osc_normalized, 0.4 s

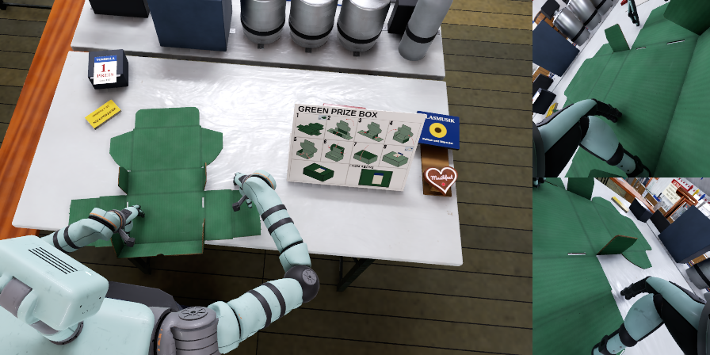R 531 -248 794, -13 -5 -99, 79 60 -14, 81, tips 13 -8 104, 17 86 105, 4 88 105. L 368 61 795, -20 4 -98, -96 17 20, 81, tips 13 9 104, 18 -87 105, 4 -88 106. Base. Camera 19 -377 2111, 40 4 -91, 15 -99 2

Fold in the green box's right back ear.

[-0.200, -0.058, -0.047, -0.037, -0.028, -0.098, -1.00, 0.000, 0.000, 0.000, 0.000, 0.000, 0.000, -0.004, -0.006, -0.001, -0.003, 0.004, 0.015, 0.000, 0.000, 0.000, -0.95, 0.000, 0.000, 0.000, 0.000, 0.000, 0.000, 0.000, 0.000, 0.000, 0.000, 0.000, 0.000]
